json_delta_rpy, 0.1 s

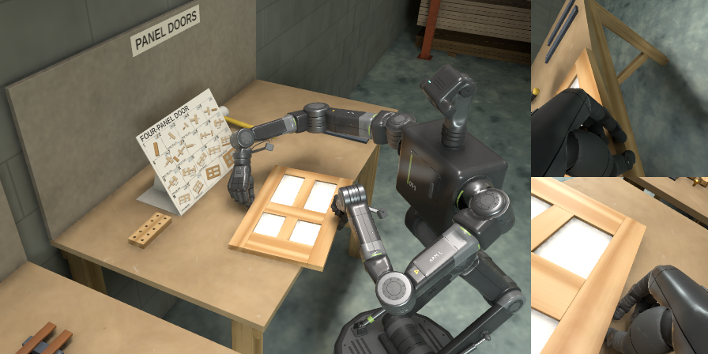R 518 -320 15, -21 15 -96, 60 80 0, 3, tips 15 33 125, 16 60 125, 6 44 74, -10 40 66, -22 40 59. L 270 -123 16, 21 -15 -97, 60 80 0, 3, tips 16 -33 124, 16 -60 125, 6 -43 74, -10 -40 66, -21 -39 60. Base. Camera 935 1035 1100, -27 -78 -57, -95 32 1

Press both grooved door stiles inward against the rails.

{"right": {"position": {"x": -1.5, "y": 0.7, "z": -0.1}}, "left": {"position": {"x": 1.5, "y": -1.4, "z": -0.4}, "grip": 0.04}}
